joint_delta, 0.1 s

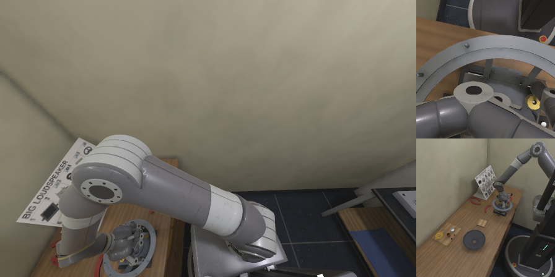R joints -64 45 22 106 -43 67 -96, 145 414 70, 4 -40 -92, -100 0 -5, 17, tips 0 30 124, 30 -53 61, 0 70 182, -30 -55 58. Torso joints 818. Base. Camera 16 141 865, 64 -13 -75, -20 -98 0

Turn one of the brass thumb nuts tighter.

R501517495464492519481499t500500499i500501500m500499500r500501500 B500500500
